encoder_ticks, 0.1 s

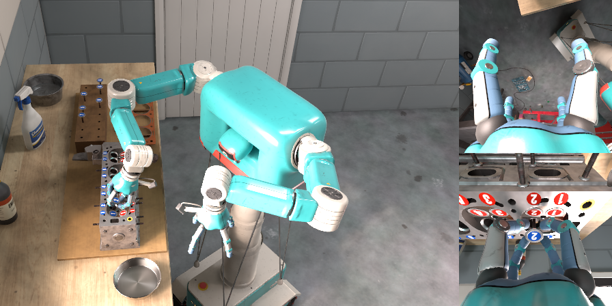R joints 87 34 -76 90 70 -92 61, 532 -115 159, 33 -19 -93, 93 24 28, 28, tips 0 -22 122, 19 0 122, 0 20 122, -22 0 122. L joints 99 68 -74 96 -70 98 -39, 460 278 311, 0 0 -100, 0 -100 0, 126, tips 0 73 123, 73 0 123, 0 -73 123, -73 0 123. Torso joints 490. Base. Camera 1070 911 1441, -52 -52 -68, -75 66 8
3042,2436,1181,3074,2845,1003,2743,28,0,-22,122,19,0,122,0,20,122,-22,0,122,3173,2826,1204,3143,1248,3168,1599,126,0,73,123,73,0,123,0,-73,123,-73,0,123,490,0,0,2048

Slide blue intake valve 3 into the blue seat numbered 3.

3050,2448,1191,3090,2857,990,2745,48,0,-31,123,30,0,123,0,30,123,-30,0,123,3173,2826,1205,3143,1248,3168,1600,126,0,73,123,73,0,123,0,-73,123,-73,0,123,490,0,0,2048
